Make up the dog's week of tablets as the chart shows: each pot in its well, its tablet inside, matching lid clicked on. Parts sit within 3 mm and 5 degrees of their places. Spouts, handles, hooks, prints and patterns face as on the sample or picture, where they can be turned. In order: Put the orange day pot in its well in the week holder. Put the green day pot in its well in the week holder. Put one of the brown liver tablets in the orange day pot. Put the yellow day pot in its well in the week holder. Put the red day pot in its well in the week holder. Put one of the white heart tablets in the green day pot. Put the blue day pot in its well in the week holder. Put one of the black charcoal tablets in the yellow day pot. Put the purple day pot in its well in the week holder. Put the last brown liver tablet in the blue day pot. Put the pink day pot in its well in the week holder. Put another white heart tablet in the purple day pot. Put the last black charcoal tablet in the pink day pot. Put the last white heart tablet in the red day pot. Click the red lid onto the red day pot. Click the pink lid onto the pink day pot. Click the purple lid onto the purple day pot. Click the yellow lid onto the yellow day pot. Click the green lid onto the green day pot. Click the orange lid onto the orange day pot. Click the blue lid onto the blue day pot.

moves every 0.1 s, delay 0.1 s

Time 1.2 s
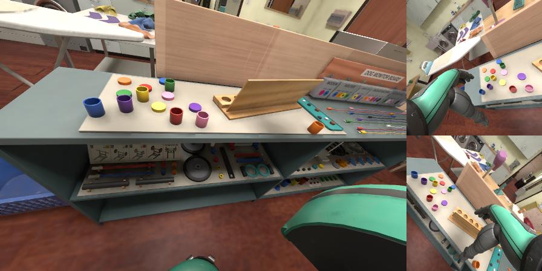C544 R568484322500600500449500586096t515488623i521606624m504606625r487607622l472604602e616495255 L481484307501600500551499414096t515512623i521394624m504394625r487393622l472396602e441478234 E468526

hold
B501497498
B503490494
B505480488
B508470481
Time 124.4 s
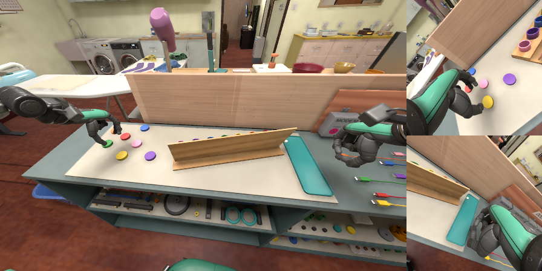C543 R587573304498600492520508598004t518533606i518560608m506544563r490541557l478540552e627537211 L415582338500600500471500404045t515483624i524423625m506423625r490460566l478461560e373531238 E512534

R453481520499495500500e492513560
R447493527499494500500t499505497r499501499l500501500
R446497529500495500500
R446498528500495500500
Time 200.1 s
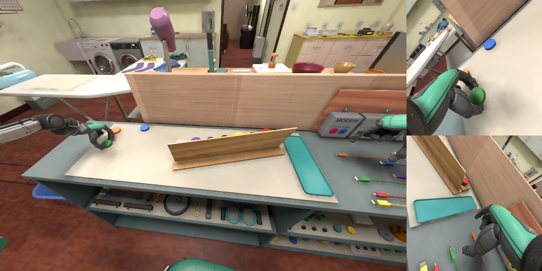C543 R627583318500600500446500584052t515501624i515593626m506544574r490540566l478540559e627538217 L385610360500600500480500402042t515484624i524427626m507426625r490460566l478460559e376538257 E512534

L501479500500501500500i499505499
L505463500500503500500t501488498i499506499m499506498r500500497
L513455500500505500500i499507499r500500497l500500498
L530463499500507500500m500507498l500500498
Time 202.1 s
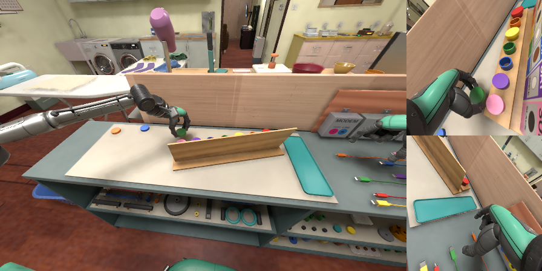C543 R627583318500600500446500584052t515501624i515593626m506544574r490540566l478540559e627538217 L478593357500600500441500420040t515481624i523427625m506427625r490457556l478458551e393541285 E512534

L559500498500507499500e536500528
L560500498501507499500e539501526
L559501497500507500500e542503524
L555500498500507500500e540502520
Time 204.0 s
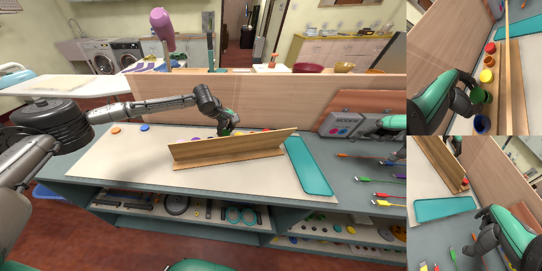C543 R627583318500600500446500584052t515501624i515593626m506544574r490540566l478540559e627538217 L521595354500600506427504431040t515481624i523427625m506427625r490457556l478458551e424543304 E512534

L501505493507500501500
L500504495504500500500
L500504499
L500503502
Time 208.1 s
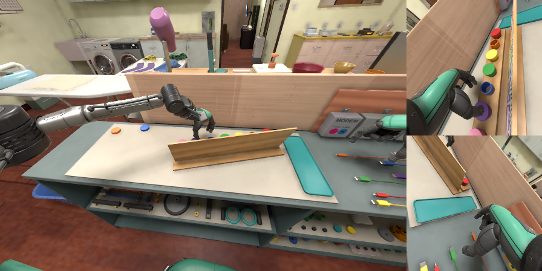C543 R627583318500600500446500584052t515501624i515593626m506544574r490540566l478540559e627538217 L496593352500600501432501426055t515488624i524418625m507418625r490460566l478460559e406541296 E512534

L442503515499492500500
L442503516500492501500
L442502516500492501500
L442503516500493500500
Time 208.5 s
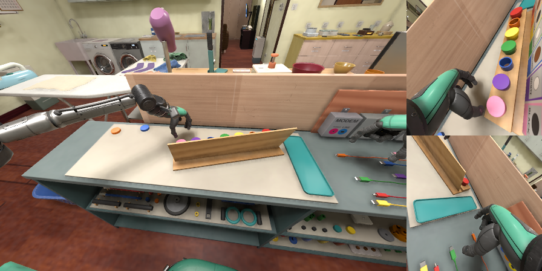C543 R627583318500600500446500584052t515501624i515593626m506544574r490540566l478540559e627538217 L473594359500600501441500419054t515488624i524419625m506419625r490460566l478460559e394541286 E512534

L442502516500492500500e483495480
L442503515500492500500
L442502515500492500500
L442503515500492500500
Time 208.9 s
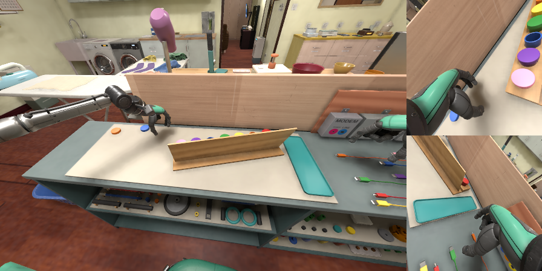C543 R627583318500600500446500584052t515501624i515593626m506544574r490540566l478540559e627538217 L449595365501600500450501413054t515488624i524419625m506419625r490460566l478460559e387540278 E512534

L442502516500492501500
L442503516500492501500
L443503515500492500500
L442502515500492500500
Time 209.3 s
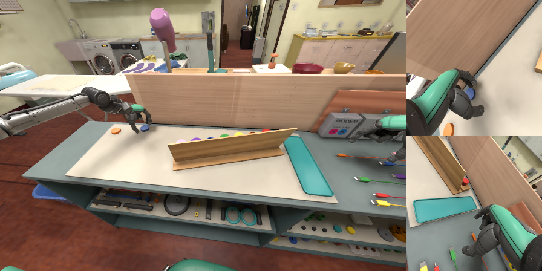C543 R627583318500600500446500584052t515501624i515593626m506544574r490540566l478540559e627538217 L426597372500600500460500408054t515488624i524419625m506419625r490460566l478460559e384540273 E512534

L442502515500492501500
L443503516500492501500
L444503515500492500500e504499506
L448502514500493500500
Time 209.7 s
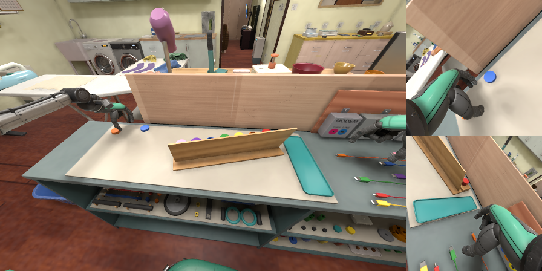C543 R627583318500600500446500584052t515501624i515593626m506544574r490540566l478540559e627538217 L403598379500600500471500404054t515488624i524419625m506419625r490460566l478460559e384541273 E512534

L453500513501494501500
L466501509501495501500
L478501505500496501500
L490500502
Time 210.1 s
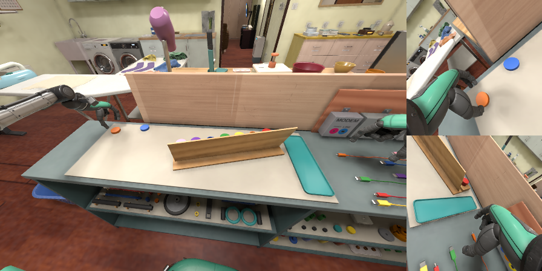C543 R627582318500600500446500584052t515501624i515593626m506544574r490540566l478540559e627537217 L386598383500600500478500402054t515488624i524419625m506419625r490460566l478460559e386540277 E512534

hold
hold
L500500500
hold
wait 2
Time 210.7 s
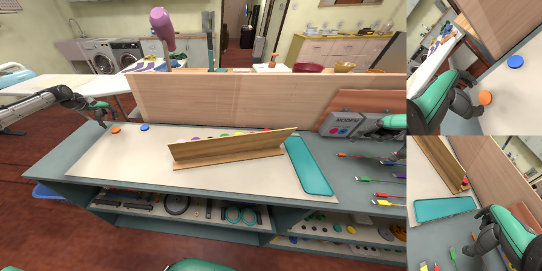C543 R627583318500600500446500584052t515501624i515593626m506544574r490540566l478540559e627537217 L384598384500600500479500402054t515488624i524419625m506419625r490460566l478460559e387541278 E512534

L501507500
L500515500
L500523500
L500525501t500497500i500503500m500503500
L500521500t500495500i500505500m500505500
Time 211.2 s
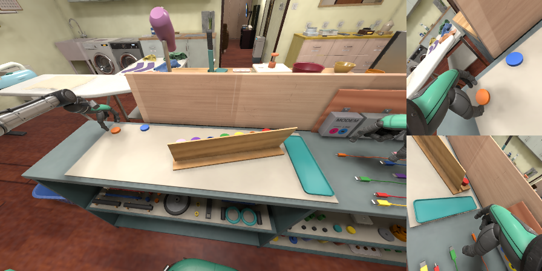C543 R627583318500600500446500584052t515501624i515593626m506544574r490540566l478540559e627537217 L384603384500600500479500402054t515488624i524419625m506419625r490460566l478460559e388543279 E512534

L500514500i500505500m500505500
L500507500t500496500i500505500m500505500
Lt500496500i500505500m500505500
Lt500496500i500505500m500505500
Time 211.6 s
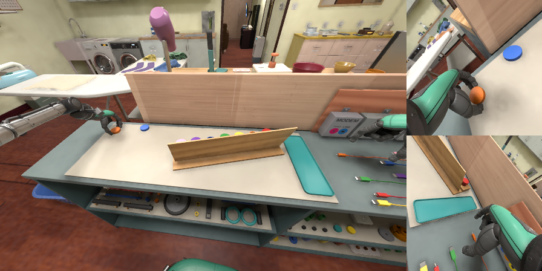C543 R627583318500600500446500584052t515501624i515593626m506544574r490540566l478540559e627537217 L384610384500600500479500402044t515483624i524424625m506424625r490460566l478460559e389545280 E512534

Lt500501500i500505500m500500499
Lt501497500i499501500m500501500
L500498499t501491499i499502499m500503499r500500498l501500499
L500490499t501486498i499504499m500506499r500500497l501500497
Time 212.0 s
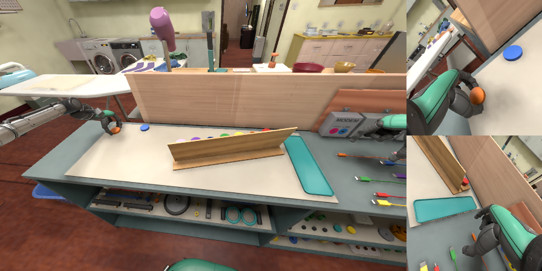C543 R627583318500600500446500584052t515501624i515593626m506544574r490540566l478540559e627537217 L384610384500600500479500402042t515483625i524427626m506426625r490460566l478460559e389545280 E512534

L501480500500501500500t501488498
L504464500500502500500t500488498i499507499m500507498r500500497
L511456499500504500500r500500497l500500498
L528463496500506500500l500500498e493485491
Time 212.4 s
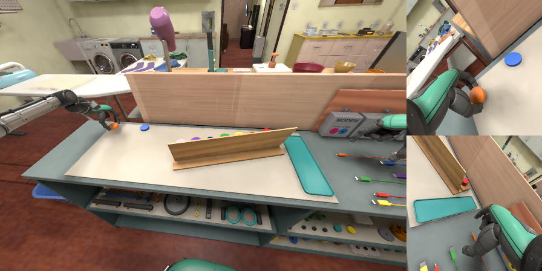C543 R627583318500600500446500584052t515501624i515593626m506544574r490540566l478540559e627537217 L385600384500600500478500403040t515481624i524427625m506426625r490460562l479460556e388543279 E512534

L545479494500507499500r500500497l500500498
L556492492500507499500i500506499l500499498
L558498492500506500500r500499497l500499498
L559501492499506500500
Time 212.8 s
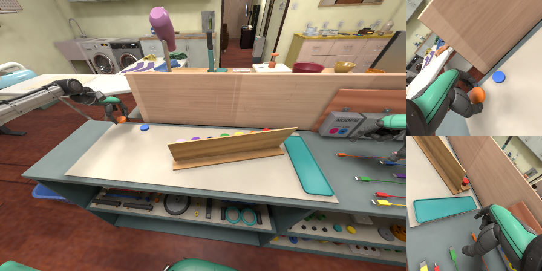C543 R627582318500600500446500584052t515501624i515593626m506544574r490540566l478540559e627537217 L403592381500600501469501405040t515481624i524427625m507427625r490460559l479460554e385538276 E512534

L559501492499506500500r500499498l500499498
L559500492500506499500
L558500492500505499500e507498510
L558500492500505499500r499499499
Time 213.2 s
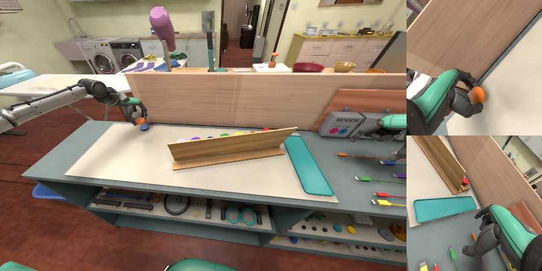C543 R627582318500600500446500584052t515501624i515593626m506544574r490540566l478540559e627537217 L427592378500600500461500408039t515481624i524427625m507427625r490459557l478459551e386539277 E512534

L558500492500506500500
L559501492500506500500
L559500492500506500500
L559500492500506499500e518499519
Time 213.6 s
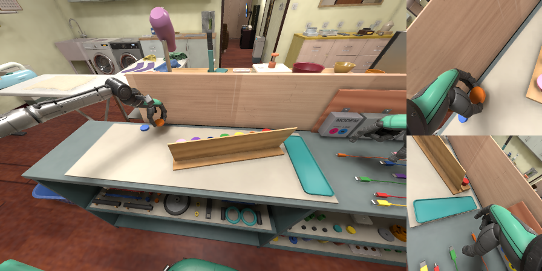C543 R627583318500600500446500584052t515501624i515593626m506544574r490540566l478540559e627537217 L451593374500600500454500411039t515481624i524427625m507427625r490458556l478458551e391539283 E512534

L559500492500506499500
L558500492500506500500
L558500491500505500500
L558500491500505500500
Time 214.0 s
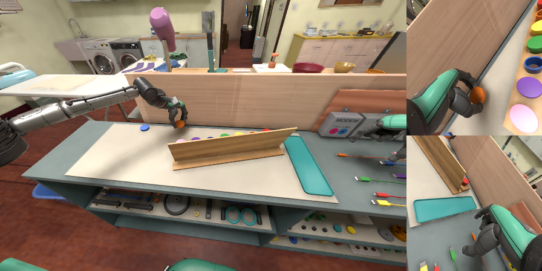C543 R627583318500600500446500584052t515501624i515593626m506544574r490540566l478540559e627537217 L475593371500600500447500415039t515481624i524427625m507427625r490458556l478458551e399539291 E512534

L559500492500506500500e532499521
L559500492501506500500e534498520
L558499492501506500500e535499518
L558500491500505499500e538502517
